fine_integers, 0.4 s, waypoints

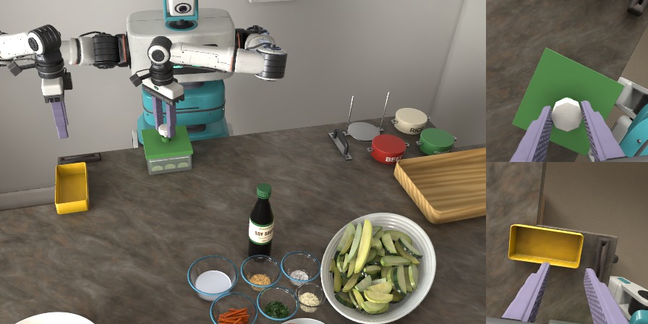R 351 -357 191, 0 0 -100, -100 -7 0, 50. L 288 -78 117, 0 0 -100, -79 -61 0, 42. Base. Camera 1623 -128 1022, -77 17 -61, 19 98 3
35079,-35743,19144,-22940,21460,-7,5043,28790,-7788,11686,28150,-13891,42,4234,0,0,0

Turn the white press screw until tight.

35074,-35751,19163,-22949,21460,-19,5043,28730,-7757,11623,28056,-14113,11,6031,-1,-2,2
